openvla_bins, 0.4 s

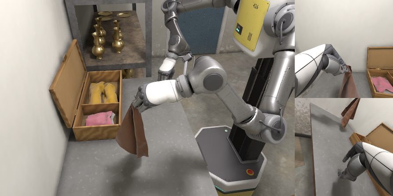R 106 -70 1166, -3 83 56, -57 45 -69, 21, tips 14 25 134, 16 77 135, 7 47 80, -11 43 72. L -31 18 654, -52 41 75, 81 -5 59, 0, tips 17 -43 135, 18 -57 136, 7 -48 68, -11 -47 60. Base. Camera 742, 0 -79 -61

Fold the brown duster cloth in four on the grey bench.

128 128 128 128 128 128 52 128 128 128 128 128 128 128 128 128 128 128 128 147 89 136 122 137 151 0 128 128 128 128 128 128 128 128 128 128 128 128 128 128 128
